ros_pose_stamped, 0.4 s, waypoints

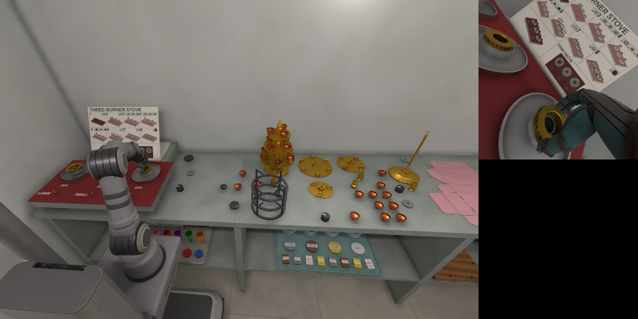R 500 176 979, 0 2 -100, 97 26 1, 58, tips 13 3 104, 18 74 105, 3 74 105. Base. Camera -304 -417 1678, 78 9 -61, 8 -100 -4
pose: {position: {x: 0.4999, y: 0.1760, z: 0.9790}, orientation: {x: -0.610, y: -0.793, z: -0.009, w: 0.007}}
gripper: {position: 0.0583}
thumb: {thumb_x: 0.0127, thumb_y: 0.0030, thumb_z: 0.1043}
index: {index_x: 0.0176, index_y: 0.0743, index_z: 0.1051}
middle: {middle_x: 0.0034, middle_y: 0.0736, middle_z: 0.1049}
base: {forward: 0.0000, left: 0.0000, turn_left: 0.000}

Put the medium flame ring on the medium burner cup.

pose: {position: {x: 0.4999, y: 0.1753, z: 0.9923}, orientation: {x: -0.610, y: -0.793, z: -0.009, w: 0.007}}
gripper: {position: 0.0728}
thumb: {thumb_x: 0.0127, thumb_y: -0.0049, thumb_z: 0.1043}
index: {index_x: 0.0176, index_y: 0.0835, index_z: 0.1051}
middle: {middle_x: 0.0034, middle_y: 0.0827, middle_z: 0.1050}
base: {forward: 0.0000, left: -0.0001, turn_left: 0.000}
